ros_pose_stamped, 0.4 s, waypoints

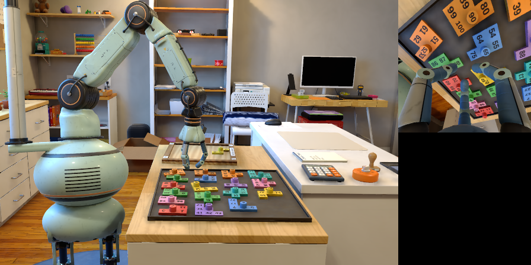R -260 -384 796, 1 2 -100, -97 -25 -2, 33, tips 0 -25 147, 21 12 146, -21 12 146. Base. Camera -1521 -6 1197, 93 -30 -21, -30 -95 2
pose: {position: {x: -0.2605, y: -0.3841, z: 0.7960}, orientation: {x: -0.790, y: 0.613, z: 0.002, w: 0.013}}
gripper: {position: 0.0333}
thumb: {thumb_x: 0.0000, thumb_y: -0.0247, thumb_z: 0.1467}
index: {index_x: 0.0215, index_y: 0.0122, index_z: 0.1463}
middle: {middle_x: -0.0213, middle_y: 0.0121, middle_z: 0.1462}
base: {forward: 0.0000, left: 0.0000, turn_left: 0.000}

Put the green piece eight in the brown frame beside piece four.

pose: {position: {x: -0.3783, y: -0.2976, z: 0.7822}, orientation: {x: -0.773, y: 0.634, z: 0.000, w: 0.004}}
index: {index_x: 0.0216, index_y: 0.0123, index_z: 0.1462}
middle: {middle_x: -0.0214, middle_y: 0.0123, middle_z: 0.1462}
